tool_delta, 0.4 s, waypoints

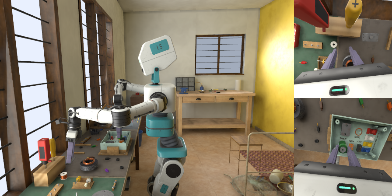R -201 465 1308, 0 100 0, 4 0 100, 36. L -432 484 1009, -18 98 -3, -19 0 98, 52. Base. Camera 576, 0 15 99, 100 2 0

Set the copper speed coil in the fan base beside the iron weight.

R501496507501500500464 L524454521500503497500 B500500500
